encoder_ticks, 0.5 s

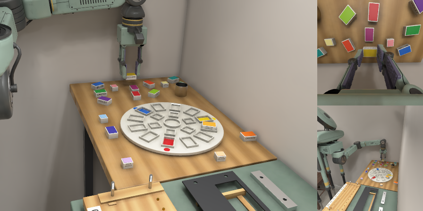R joints -87 100 83 87 80 97 90, 637 377 57, 1 0 -100, -100 2 -1, 35. Torso joints 565. Camera 291 -616 438, 38 82 -43, 92 -38 8
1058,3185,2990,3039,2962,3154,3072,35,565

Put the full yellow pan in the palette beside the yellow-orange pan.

1132,3213,2972,3094,2925,3161,2934,30,565
